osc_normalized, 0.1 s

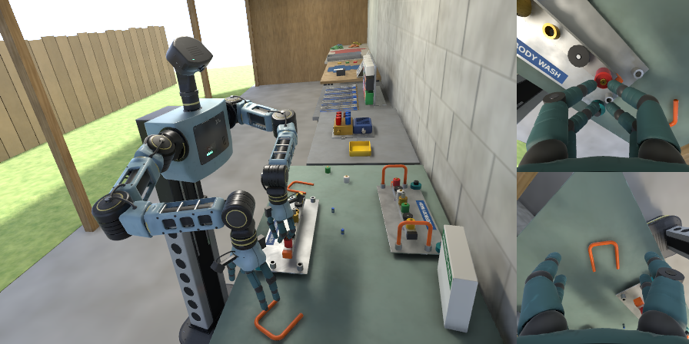R 459 -417 1019, 0 1 -100, -91 42 0, 112, tips 18 -65 131, 19 65 131, -19 65 131, -19 -65 131. L 415 -131 956, 0 0 -100, 80 -60 0, 13, tips 18 14 131, 19 -16 131, -19 -12 131, -19 13 131. Base. Camera 797 -918 1607, -44 79 -43, 89 43 -12

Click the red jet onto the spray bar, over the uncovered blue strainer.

[0.000, 0.000, 0.000, 0.000, 0.000, 0.000, -1.00, 0.000, 0.000, 0.000, 0.000, 0.000, 0.000, 0.000, 0.000, 0.000, 0.000, 0.000, 0.000, -0.001, 0.001, -0.024, 0.000, 0.000, 0.000, 0.92, 0.000, -0.010, 0.000, 0.000, 0.009, 0.000, 0.000, 0.008, 0.000, 0.000, -0.007, 0.000, 0.000, 0.000, 0.000]
